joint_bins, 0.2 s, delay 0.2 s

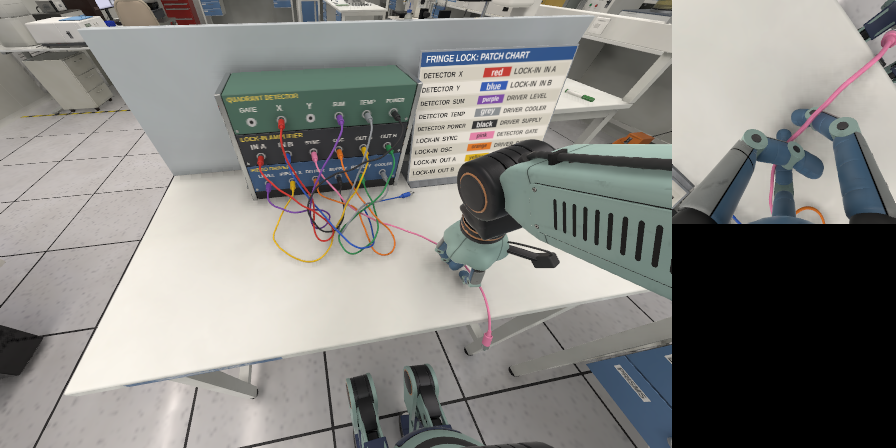R joints 5 -25 130 -18 55 -104, 292 -93 877, 9 -29 -95, -30 91 -30, 25, tips 0 28 102, 14 10 146, -15 8 146. Torso joints 36. Base. Head -9 49. Camera 96 198 1276, 65 -10 -75, -15 -99 0

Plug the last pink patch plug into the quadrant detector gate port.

140 133 124 134 123 111 59 128 128 128 128 128 128 128 128 128 128 128 128 128 128 128
